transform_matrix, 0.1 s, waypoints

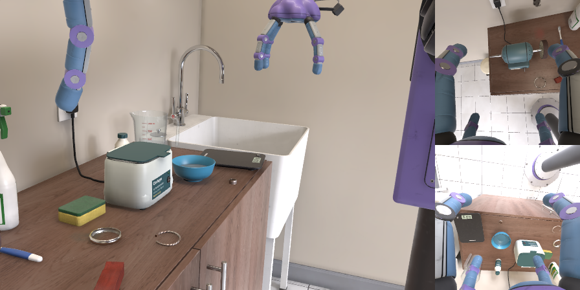R 422 -475 357, -1 4 -100, 53 85 3, 180, tips 0 -100 179, 100 0 179, 0 100 179, -100 0 179. L 471 416 425, 49 18 -85, 64 -74 21, 195, tips 0 110 179, 110 0 179, 0 -110 179, -110 0 179. Camera 95 673 442, 40 -88 -26, -90 -43 5
right matrix: -0.846 0.533 -0.010 0.422 0.532 0.845 0.041 -0.475 0.030 0.030 -0.999 0.357; gripper: 0.180; thumb: 0.000 -0.100 0.179; index: 0.100 0.000 0.179; middle: 0.000 0.100 0.179; ring: -0.100 0.000 0.179
left matrix: 0.591 0.640 0.492 0.471 0.650 -0.738 0.179 0.416 0.477 0.214 -0.852 0.425; gripper: 0.195; thumb: 0.000 0.110 0.179; index: 0.110 0.000 0.179; middle: 0.000 -0.110 0.179; ring: -0.110 0.000 0.179

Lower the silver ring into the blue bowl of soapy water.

right matrix: -0.826 0.564 -0.024 0.431 0.557 0.821 0.125 -0.476 0.090 0.090 -0.992 0.345; gripper: 0.173; thumb: 0.000 -0.096 0.179; index: 0.095 0.000 0.179; middle: 0.000 0.095 0.179; ring: -0.095 0.000 0.179
left matrix: 0.591 0.640 0.492 0.471 0.650 -0.738 0.179 0.416 0.478 0.214 -0.852 0.425
